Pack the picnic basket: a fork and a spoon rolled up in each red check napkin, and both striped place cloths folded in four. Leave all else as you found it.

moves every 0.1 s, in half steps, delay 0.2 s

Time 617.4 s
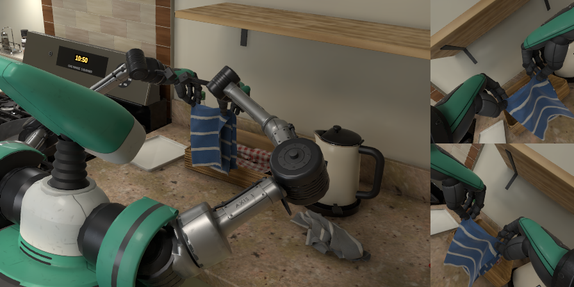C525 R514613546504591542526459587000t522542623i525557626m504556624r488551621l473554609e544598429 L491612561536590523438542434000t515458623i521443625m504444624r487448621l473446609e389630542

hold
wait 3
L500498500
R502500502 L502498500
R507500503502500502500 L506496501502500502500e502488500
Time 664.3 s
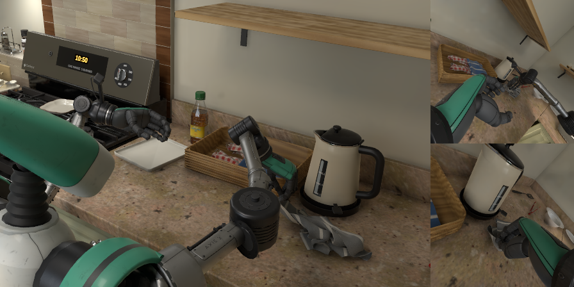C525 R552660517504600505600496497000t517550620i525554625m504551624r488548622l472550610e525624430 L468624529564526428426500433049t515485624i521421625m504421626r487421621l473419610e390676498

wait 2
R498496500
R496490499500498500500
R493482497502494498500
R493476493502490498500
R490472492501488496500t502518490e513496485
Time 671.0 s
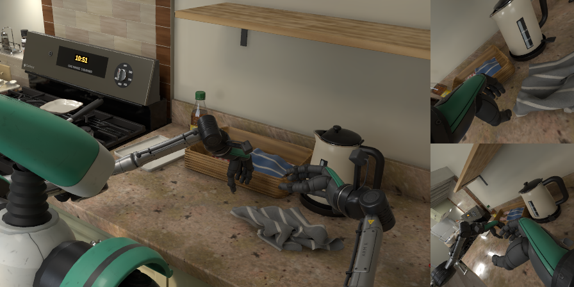C525 R548624471411526538540500592049t515515625i521579626m504579626r488579622l472581609e543637358 L526659527508600501438505422041t515481624i521425625m504426626r487425621l472422610e427643495

hold
L502506498500496500500r500501500l500501500
L502514498500494500500t500496500i500503500m500502500r500502500l500503500e500496502
L504524497498490500500t500499501l500500499e498494502
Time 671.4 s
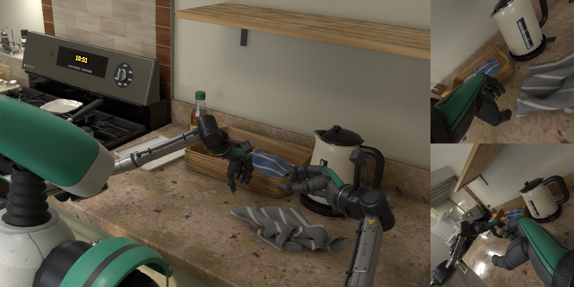C525 R548624471411526538539500592050t515514625i521579626m504579626r488580622l472581609e543638359 L526659527507600501438505422041t515481624i521425625m504426626r487425621l472422610e427643495

L504530497498486500500t500497500r500503500l500503500e500492502
L503536495498484500500t500491499i500505499m500504499l500502500e502494500
R500498498 L504534497500484502500t500499500i500501500m500501500r500503500l500504500e504494497
L504534497500484502500t500496499i500503499m500502499l500502500e507492496
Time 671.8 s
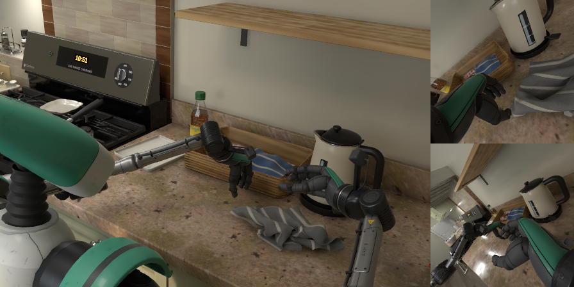C525 R548624471411526538539500592050t515514625i521579626m504579626r488580622l472581609e543638359 L526664526507600500444504417036t515479624i521428625m504428625r487427621l472424609e427643495

L504534497498484500500t500502500i500501500m500501500l500502500e507494496
L502530498498488500500t500497500e505494497
L502524498500492500500t500494499i500502500m500501500e502498498
L500518498t501489498i500505499m500502499r500505500l500505500e500498500
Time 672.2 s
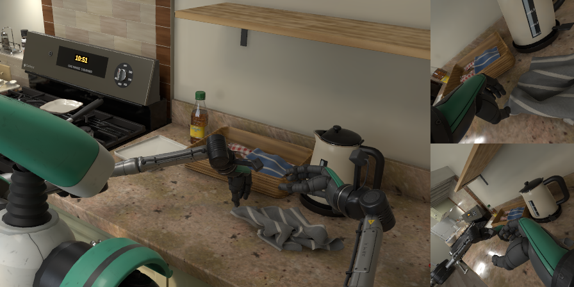C525 R548624471411526538539500592050t515514625i521579626m504579626r488580622l472581609e543638358 L527672526506600501455504411029t515474624i521431625m504430625r487430621l472428609e428641495

L500516500t500503501i500499501m500500501r501500500l500500499e498498502
L500514500m500499501r500499500l500499500e498496502
L498514500i500497501e498498502
L500508500e496494503
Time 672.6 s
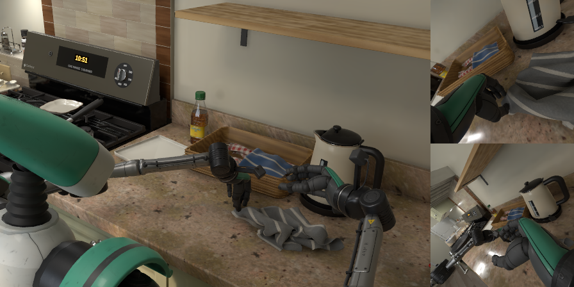C525 R548624471411526538539500592050t515514625i521579626m504579626r488580622l472581609e543638358 L527676526506600501458504409020t516468623i521434625m504432625r487433621l472431609e428640495

L500508498t500502500e498496502
L500510500e498500500
L500512500t500503500
Lt500504501
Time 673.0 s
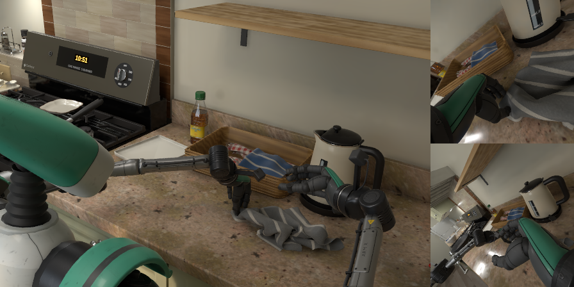C525 R548624470411526538539500592050t515514625i521579626m504579626r488580622l472581609e543638359 L527678526507600501458504409028t515473624i521431626m504430626r487430621l472428609e428639495

hold
hold
L500510500500504500500t499505501
L500510500504510499500t499506501
L502510498505516497500
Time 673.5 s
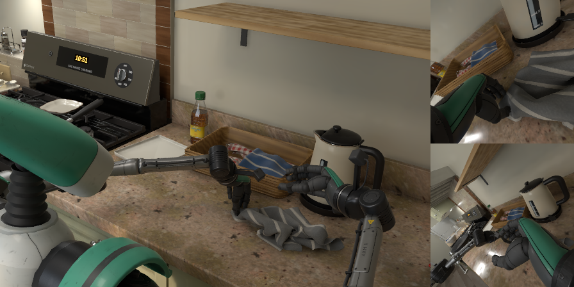C525 R548624470411526538539500592050t515514625i521579626m504579626r488580622l472581609e543637358 L527678526507600501457504410028t515473624i521431626m504430626r487430621l472428609e428639495

L502508498507520496500
L502508498505522497500t500506501
L502508500505522497500t500507501
L504508499502522500500
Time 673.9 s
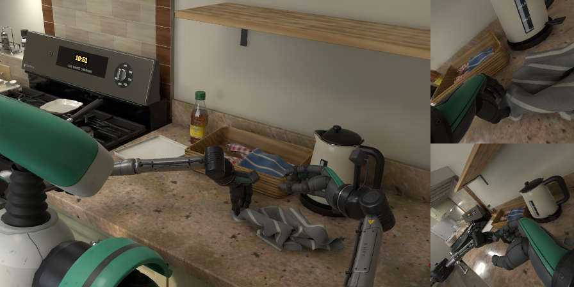C525 R548624470411526538539500592050t515514625i521579626m504579626r488580622l472581609e543637358 L528677525509600504447508416028t515474624i521431626m504430626r487430621l472428609e425640497

L504510497500522500500
L504510497496522503500
L502512500495518505500
L502512502490512510500t500506501
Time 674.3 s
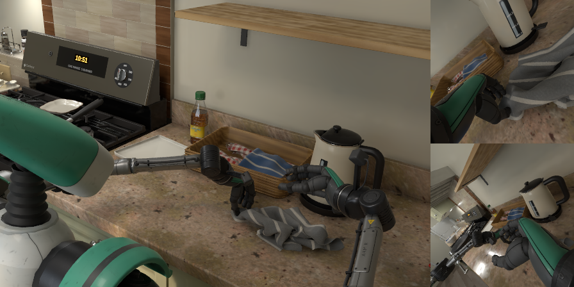C525 R548624470411526538539500592050t515514625i521579626m504579626r488580622l472581609e543637358 L529677525510599503434509425030t515475624i521431626m504430626r487430621l472428609e422641499

L503514504486506513500t499506501
L502514502486504513500
L502514500490502510500e523484485
L500514500493500507500t500497500
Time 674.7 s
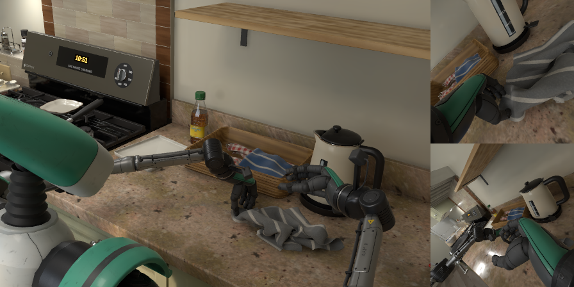C525 R548624470411526538539500592050t515514625i521579626m504579626r488580622l472581609e543637358 L529678525503600495429499430034t515480625i521431625m504431625r487430621l472428609e425640497

Lt500495499
Li501499500
hold
Lm501500500r500501500l500501500
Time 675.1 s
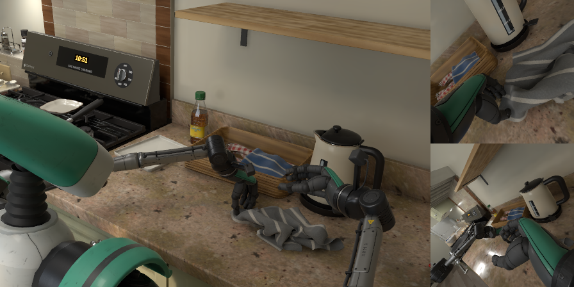C525 R548624470411526538539500592050t515514625i521579626m504579626r488580622l472581609e543638358 L529677525500600492428494430031t515477625i521432625m504431625r487430621l472428609e428637495

Lt501496499i500501500m500501499r500506500l500506500
Lt501491499i499503500m500502500
L499514496498502502500t501486497i499506499m500504499
R500500502 Lt501488497i500506499
Lt501488496i500506499m500505499r500502500l500502500
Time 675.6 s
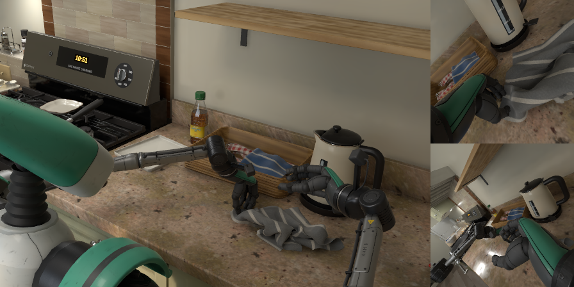C525 R548624470411526538539500592050t515514625i521579626m504579626r488580622l472581609e543638358 L530678525500600492428494430022t515470623i521434624m504432625r487435621l472434609e428637495

L498512498500500502500t500495499i500503500r500503500l500503500
Lt500496499i500503500m500503500
Lt500499501m500502501r500503500l500503500
Lt500496499i500502500m500503500
